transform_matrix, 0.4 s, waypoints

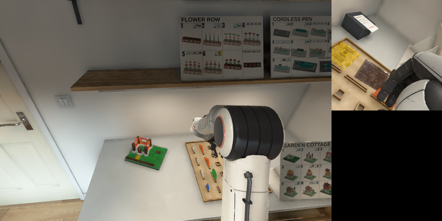R 605 -213 130, 3 -7 -100, 10 -99 8, 14, tips 21 49 177, 33 84 178, 9 84 178, -14 57 94, -30 55 85. Base. Camera 31 148 824, 84 -7 -54, -9 -100 0
matrix: 0.994 0.105 0.030 0.605 0.107 -0.991 -0.075 -0.213 0.022 0.078 -0.997 0.130; gripper: 0.014; thumb: 0.021 0.049 0.177; index: 0.033 0.084 0.178; middle: 0.009 0.084 0.178; ring: -0.014 0.057 0.094; little: -0.030 0.055 0.085
base: 0.000 0.000 0.000

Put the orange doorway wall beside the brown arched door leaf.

matrix: 1.000 0.025 0.002 0.579 0.026 -0.997 -0.070 -0.305 0.000 0.070 -0.998 0.129; thumb: 0.022 0.049 0.176; little: -0.030 0.056 0.085
